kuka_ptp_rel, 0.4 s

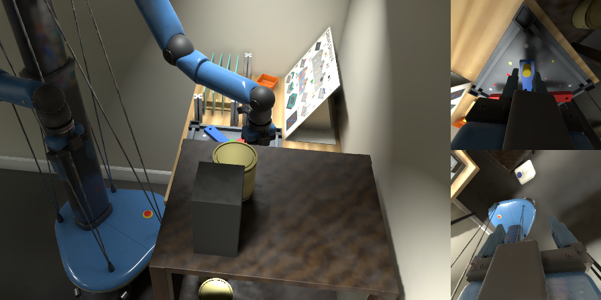R joints 0 -39 142 0 -95 0, 233 -216 190, 14 0 -99, 0 -100 0, 94. L joints -5 29 61 0 -90 -28, 605 171 123, 1 0 -100, -54 -84 -1, 31. Torso joints 818. Base. Camera 1025 -688 1043, -39 62 -69, 84 55 2

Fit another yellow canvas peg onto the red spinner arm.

R: PTP_REL {A1 0.11, A2 0.03, A3 -0.03, A4 0.03, A5 -0.01, A6 -0.11}
L: PTP_REL {A1 7.94, A2 -5.89, A3 10.87, A4 0.02, A5 -4.96, A6 -7.96}
